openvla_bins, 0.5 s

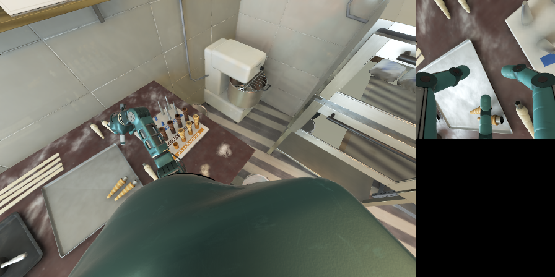R -432 -16 709, -43 46 78, 87 45 22, 56, tips 0 -36 152, 32 18 153, -32 18 153. Base. Camera 1534, 0 -50 -86

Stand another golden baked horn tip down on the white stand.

132 218 107 156 113 74 98 128 128 128 128 128 128 128 128 128 128 128 128
